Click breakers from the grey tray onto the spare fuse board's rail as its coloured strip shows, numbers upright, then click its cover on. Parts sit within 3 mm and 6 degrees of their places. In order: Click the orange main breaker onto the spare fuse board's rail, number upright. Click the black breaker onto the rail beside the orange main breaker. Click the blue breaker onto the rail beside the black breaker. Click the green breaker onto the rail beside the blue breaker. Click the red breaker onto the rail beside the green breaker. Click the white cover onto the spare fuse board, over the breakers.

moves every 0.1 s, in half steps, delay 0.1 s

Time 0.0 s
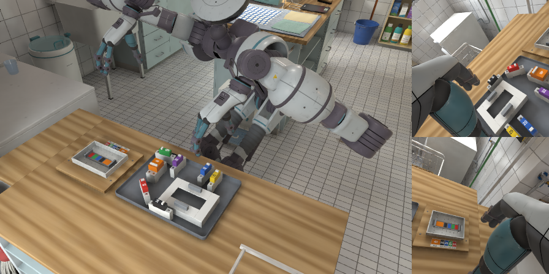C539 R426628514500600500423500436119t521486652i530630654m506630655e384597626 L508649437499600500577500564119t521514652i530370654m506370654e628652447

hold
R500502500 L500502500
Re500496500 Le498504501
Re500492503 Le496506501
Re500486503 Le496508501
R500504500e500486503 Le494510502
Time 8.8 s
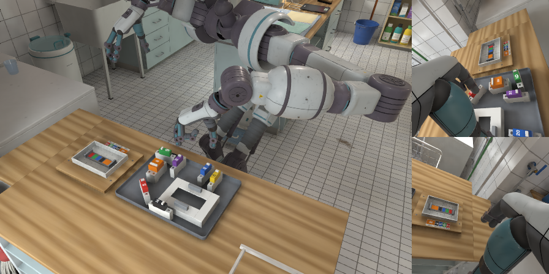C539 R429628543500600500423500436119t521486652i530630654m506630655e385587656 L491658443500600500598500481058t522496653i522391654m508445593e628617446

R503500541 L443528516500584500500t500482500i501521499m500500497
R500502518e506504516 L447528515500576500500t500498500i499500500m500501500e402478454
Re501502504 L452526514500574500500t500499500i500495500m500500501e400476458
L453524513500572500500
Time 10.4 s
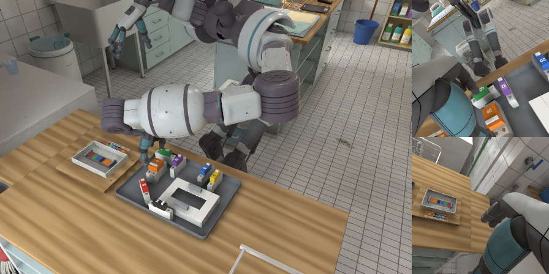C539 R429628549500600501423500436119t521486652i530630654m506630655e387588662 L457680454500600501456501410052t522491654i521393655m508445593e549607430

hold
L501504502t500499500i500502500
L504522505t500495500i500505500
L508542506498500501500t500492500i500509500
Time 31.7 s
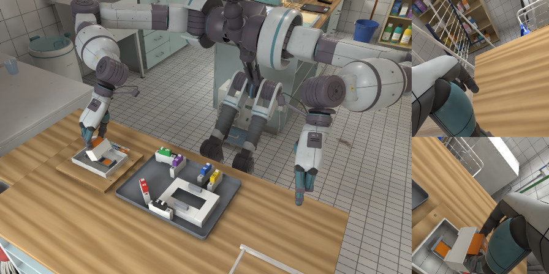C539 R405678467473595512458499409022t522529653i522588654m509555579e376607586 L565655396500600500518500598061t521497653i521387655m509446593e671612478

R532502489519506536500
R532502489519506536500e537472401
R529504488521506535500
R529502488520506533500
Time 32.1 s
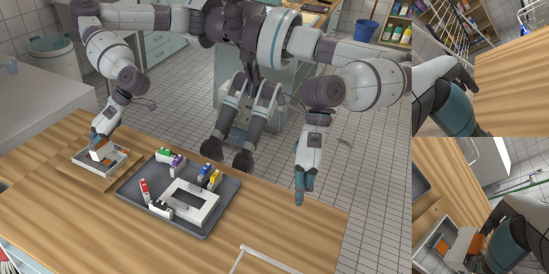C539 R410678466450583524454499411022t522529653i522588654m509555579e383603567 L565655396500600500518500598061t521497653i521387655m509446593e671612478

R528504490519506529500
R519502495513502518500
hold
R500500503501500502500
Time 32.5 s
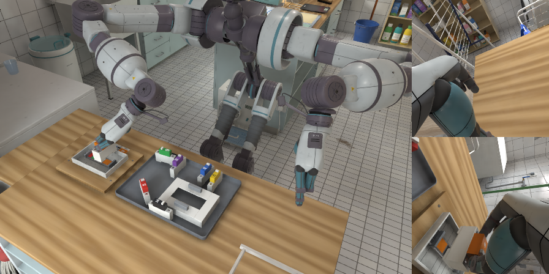C539 R414678464440573532453500412022t522529653i522588654m509555579e388601556 L565655396500600501518500598061t521497653i521387655m509446593e671612478

R500500503
R500502500
R500510497503500503500
R499522498505498503500
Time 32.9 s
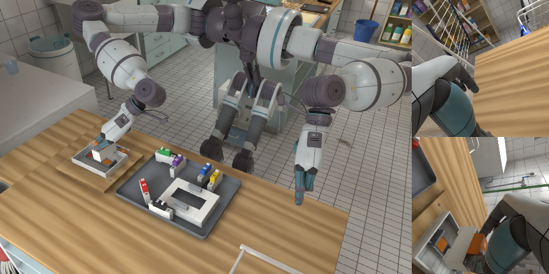C539 R413678465440573532452500412022t522529653i522588654m509555579e388601556 L565655397500600500518500598061t521497653i521387655m509446593e671612478

R498532501e504510489
R497534503e504508492
R498528501e504514492
R502520499e504516492
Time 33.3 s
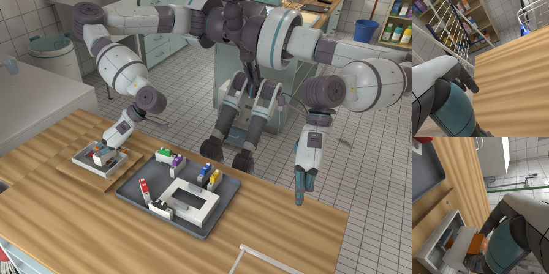C539 R413685465439571534453501412022t522529653i522588654m509555579e389604553 L565655397500600500518500598061t521497653i521387655m509446593e671613478

R503516497e504512492
R504514499e502506496
R503514500
R502506499
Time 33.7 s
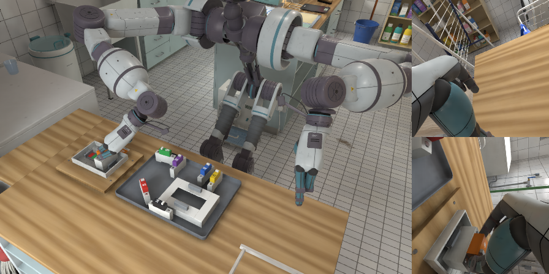C539 R413688464439572533453501412022t523529653i522588654m509555579e389606552 L565654396500600500518500598061t521497653i521387655m509446593e671612478

hold
hold
hold
R498504501t501511498i502489498m500501500
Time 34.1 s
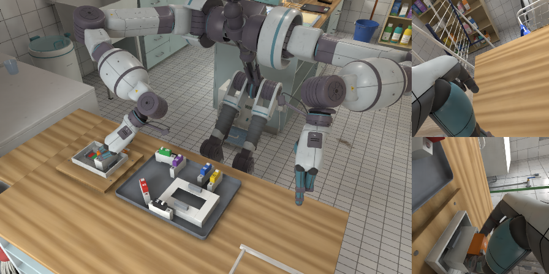C539 R414689464439572533453501412022t522529653i522588654m509555579e389606552 L565655397500600500518500598061t521497653i521387655m509446593e671612478

Rt500504499i500496499m500501500
Rt500499500i500501500m500499500
Rm500499500
Rt501499500
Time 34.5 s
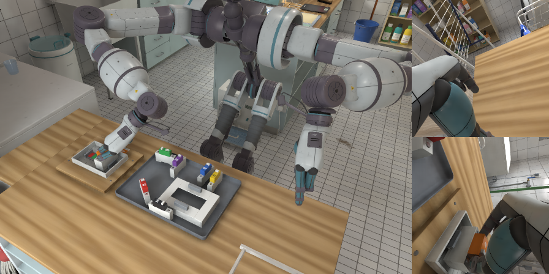C539 R413689464439572533453501412024t521528653i522590654m509555579e389607552 L565655397500600500518500598061t521497653i521387655m509446593e671612478

Rt501499500i500501500
Rt501497500i500503500
Rt500492500i499507500m500500504
Rm500500507
Ri500503500m500498509
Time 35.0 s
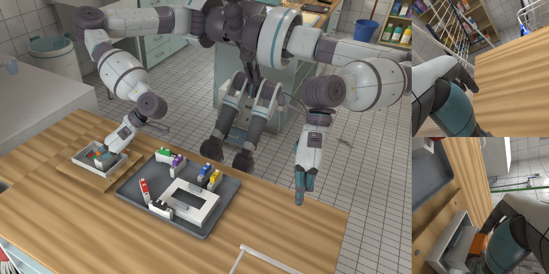C539 R413689465439572533453501412031t522523653i522595654m509555581e389607552 L565655397500600500518500598061t521497653i521387655m509446593e671612478

Rm500499509
Rm500500507
hold
R498498501496500493500
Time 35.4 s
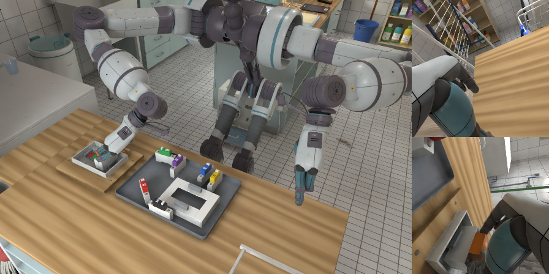C539 R413689465439572533453501412035t521519653i522596654m509554591e389607552 L565655397500600500518500598061t521497653i521387655m509446593e671612478

R497496503492500484500
R493494504486502477500
R491494505484502472500
R491494505480500467500e465512571
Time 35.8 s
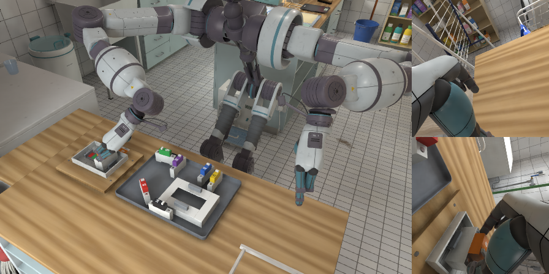C539 R413689465448580529453501412036t522519653i522596654m509554592e384609561 L565655397500600500518500598061t521497653i521387655m509446593e671612478

R491494505481500464500e466514575
R491496505481500464500e467514579
R488496505479502463500
R489502506479502463500
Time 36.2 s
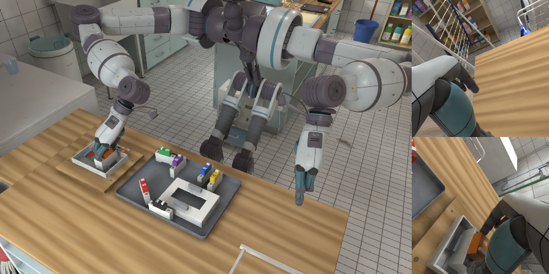C539 R412688465470594517453501412036t522519653i522596654m509554592e378612576 L565655396500600500518500598061t521497653i521387655m509446593e671612478

R489502506479500465500
R491502505480500467500
R491504505483500470500
R494502502489500481500
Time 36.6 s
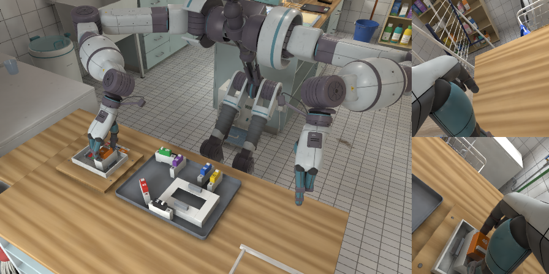C539 R412689466491599505452500412036t522519653i522596654m509554592e375616588 L565655397500600500518500598061t521497653i521387655m509446593e671612478

R498502501495500491500
R500502500
hold
Rt500502500i500499500
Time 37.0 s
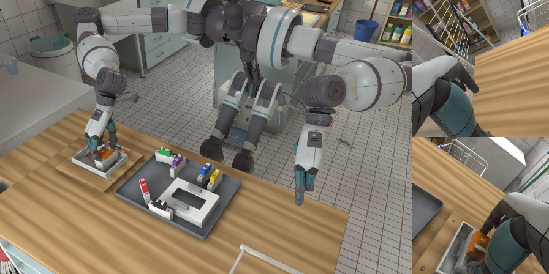C539 R411689466500600500452500412036t522519653i522596654m509554592e374618593 L565655396500600500518500598061t521497653i521387655m509446593e671612478

R500500500t500505500i500496500
R502498499t500508500i501492500
Rt500511500i501489500
R500500497498500501500t500510500i501489500
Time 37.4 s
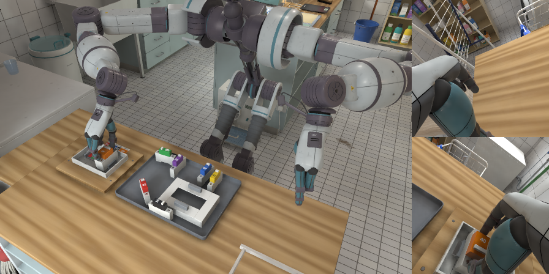C539 R411689466500600500452500412028t522524653i522591654m509554592e374618593 L565655397500600500518500598061t521497653i521387655m509446593e671612478

Rt500509500i500502500e500494497
R500500500500500500500t500501500i500498500
Rt501506498i501491498m500500497
R499502498t501511497i502483496m500499496
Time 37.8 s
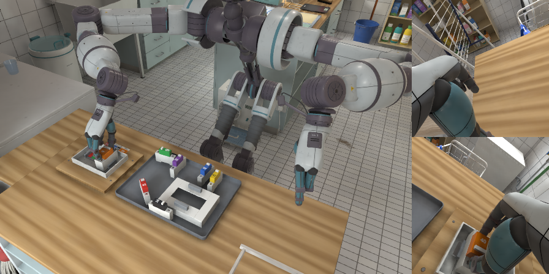C539 R412688466500600500452500412023t521528653i522590655m509554592e374617593 L565655397500600500518500598061t521497653i521387655m509446593e671613478

R500508500t501513497i502484496
R500514500t501516497i502484497m500500496
R500518500m500500496
R498524501m500500496
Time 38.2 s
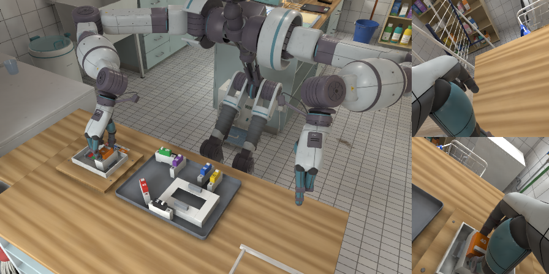C539 R411689465500600499452499412022t521528653i522587654m509554587e374618593 L565655397500600500518500598061t521497653i521387655m509446593e671613478

R498528501t502515497m500500496
R498532501
R498536501m500500496
R498538501
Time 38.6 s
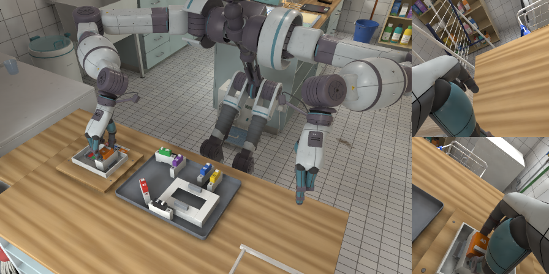C539 R412689465500600499452499412022t521528652i522587654m509554583e374619593 L565655397500600500518500598061t521497653i521387655m509446593e671613478

R498538501
R498536501m500501498
R498524501
R498510501
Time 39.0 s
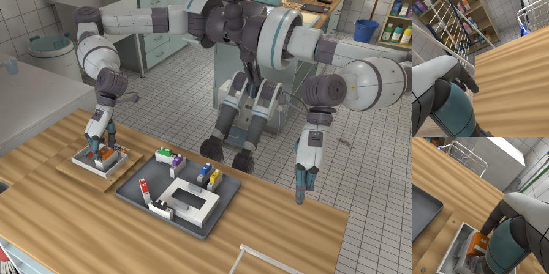C539 R411689465500600499452499412022t521528652i522588654m509554579e374619593 L565655397500600500518500598061t521497653i521387655m509446593e671613478

R500502500m500501499
R500496500e500490500
R501494502
hold
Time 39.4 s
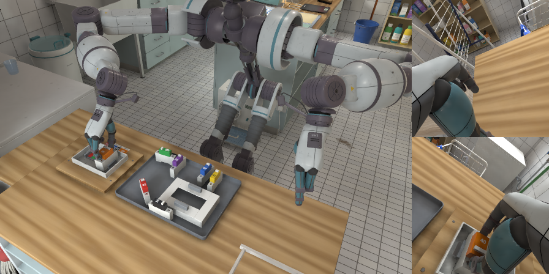C539 R411689465500600500452500412023t521528653i522587655m509555578e373618593 L565655396500600500518500598061t521497653i521387655m509446593e671613478

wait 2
R500498500t500508499i501492499
Rt500501500i500499500
R500492500t500499500i500501500
R500484500
R500460500t500499500i500501500
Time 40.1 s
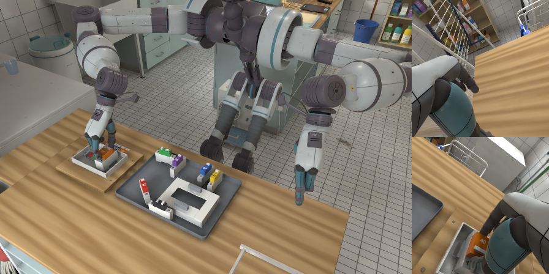C539 R411688465500600500452500412025t521527653i522589655m509555578e374617593 L565655396500600500518500598061t521497653i521387655m509446593e671613478

R505442496500506500500
R528436474500526500500t500496500i499505500m500500502e512464449
R557446447500548500500t500492500i499508500m500499507e527464392
R579470423502562499500t500489500i499511500e548476343
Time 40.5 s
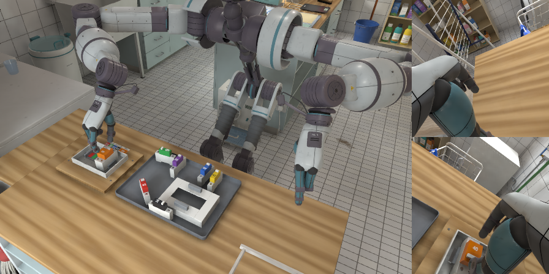C539 R413678464500600499446499416027t521526653i522591655m509555579e374613590 L565655397500600500518500598061t521497653i521387655m509446593e671612478

R590492412503570500500t500488500i500511500m500500507e567484322
R594502409501572502500t500489500i500510500m500500507e590494311
R594500409500572503500m500500507e603502321
R593502412501572502500e618512329
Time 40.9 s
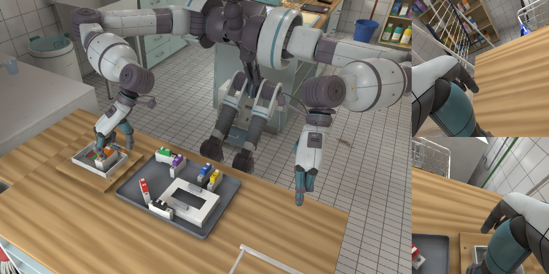C539 R433674445501600499410500456048t521511653i521605655m509554589e392610547 L565655396500600501518499598061t521497653i521387655m509446593e671612478

R595500411501572502500e629512343
R595504411501572502500e643522353
R595504411500572503500e653522368
R590516415501570502500m500500501e661506384
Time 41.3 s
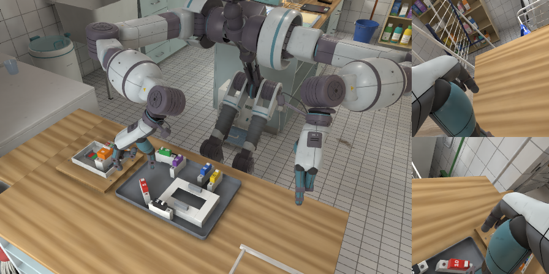C539 R449674429501600500400501499051t521509653i521607655m509554592e412612524 L565655397500600500518500598061t521497653i521387655m509446593e671612478

R582526424501564502500e661490405
R560530444500544503500e624502436
R537526464497524503500e577512464
R516518484
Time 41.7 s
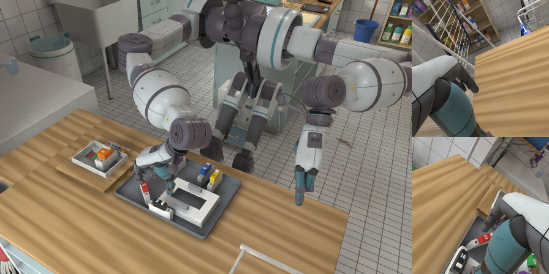C539 R467679412500600501410499544052t521508653i521607655m509554593e446614502 L565655396500600501518499598061t521497653i521387655m509446593e671612478

hold
R498502501500500500500
hold
hold
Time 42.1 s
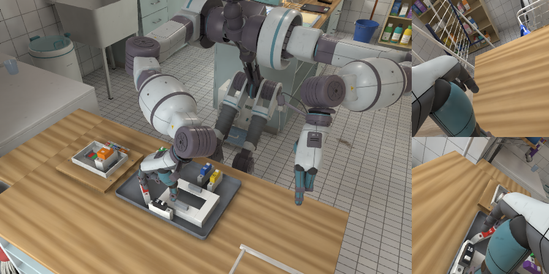C539 R468680411500600500411500546052t521508653i521607655m509554593e448615502 L565655397500600500518500598061t521497653i521387655m509446593e671612478

hold
hold
R497520497t500505500i500498499
R496542493500498500500t500508500i500495499
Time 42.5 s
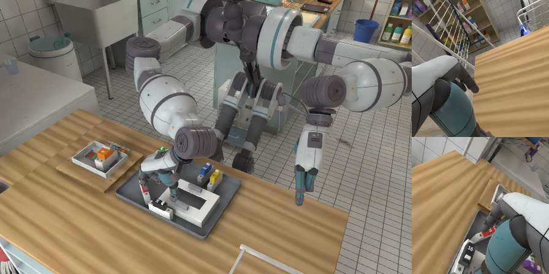C539 R468680411500600500411500546052t521508653i521607655m509554593e448615502 L565655396500600500518500598061t521497653i521387655m509446593e671612478

R498552494t500511500i500492500
R500546497t500512500i500490500
R500536500t500511500i500489500
R500524500t500509500i501489500
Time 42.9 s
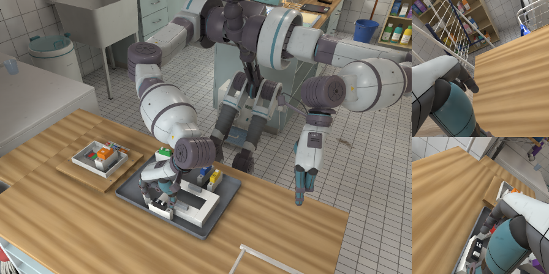C539 R468691410500600501411500545034t521521653i521597654m509554593e449621501 L565655396500600500518500598061t521497653i521387655m509446593e671612478

R500512500t500508500i501489500
Rt500508500i501489500
Rt501498500i500501500
Rt501504499i500495499m500500498
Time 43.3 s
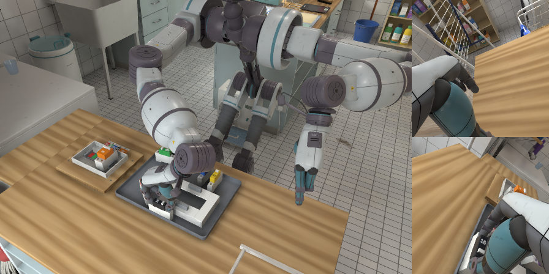C539 R468693410500600500411500545024t521527653i522588655m509554593e449622501 L565655397500600500518500598061t521497653i521387655m509446593e671612478

Rt502510498i502490498m500499496
Rt501515497i502485497
R500496500m500500496
R500476500t501517497i502484497m500500496e497480503
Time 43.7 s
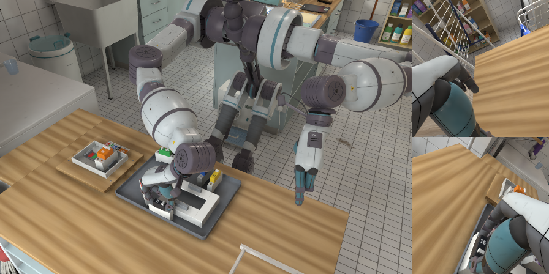C539 R468693410500600500411500545022t521527653i522587655m509554590e449622501 L565655397500600500518500598061t521497653i521387655m509446593e671612478

R500448500m500500496e494462505
R498410501499496498500m500500496e487444506
R495388507500490500500m500500496e477434514
R470404530500470500500e431420536
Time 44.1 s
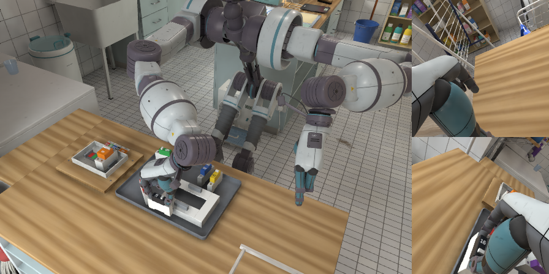C539 R467680410500600500410500543022t521528653i522587655m509554585e446612503 L565655396500600501518500598061t521497653i521387655m509446593e671612478

R441436554500452500500m500500496e389400567 Le499502498
R415470576500440500500e361408595
R407488585502434499500e353432614
R405502592502432499500m500501498e355464623
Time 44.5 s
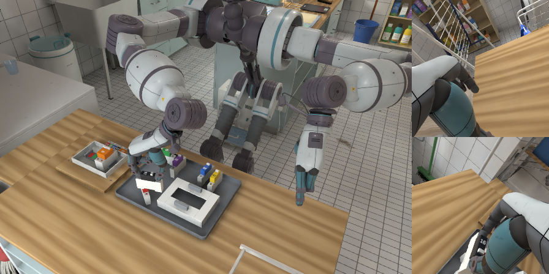C539 R455668422499600499400499509022t521528653i522587655m509554580e421595520 L565655396500600501518500598061t521497653i521387655m509446593e671613478

R405500589500434497500e362472638
R406502591502434499500e372490646
R405500589502434499500e382496658
R405500589500434497500e395504665
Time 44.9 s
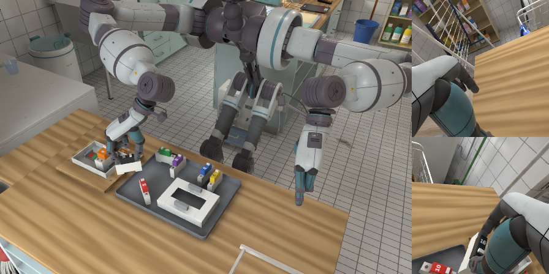C539 R435668440499600500408499461022t521528653i522587655m509555579e394591550 L565655396500600500518500598061t521497653i521387655m509446593e671613478

R405502589500434497500e409512672
R405500587499434498500e423522676
R407502585500438500500e439530671
R418500573499450498500e458528647
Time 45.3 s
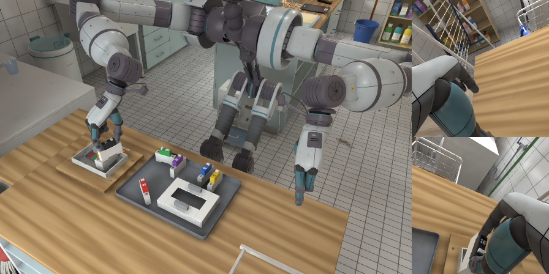C539 R416669459500600500436500423022t521528653i522587655m509555579e378595585 L565655397500600500518500598061t521497653i521387655m509446593e671613478

R438500557500470497500
R463500534500488497500
R483500511
R496500501
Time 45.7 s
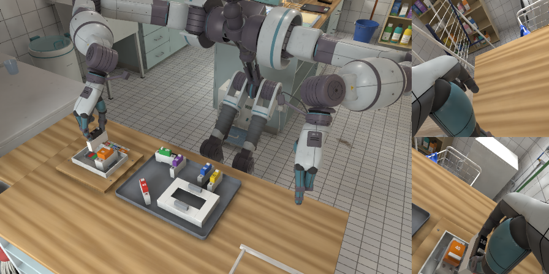C539 R405669469501600500452500412022t521528653i522587655m509555579e374598600 L565655397500600500518500598061t521497653i521387655m509446593e671613478

hold
R500500500
R499502498
R500510497500500503500
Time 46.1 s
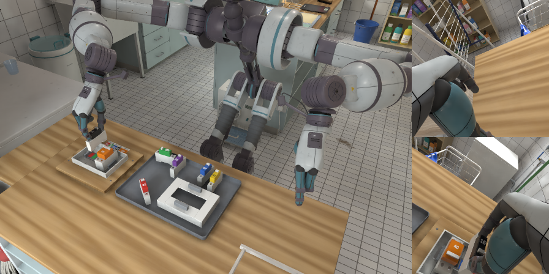C539 R405669469501600500452500412022t521528653i522587655m509555579e374598600 L565655397500600500518500598061t521497653i521387655m509446593e671613478

R502522499
R502538499
R500548500e498518494
R500550500e498518494
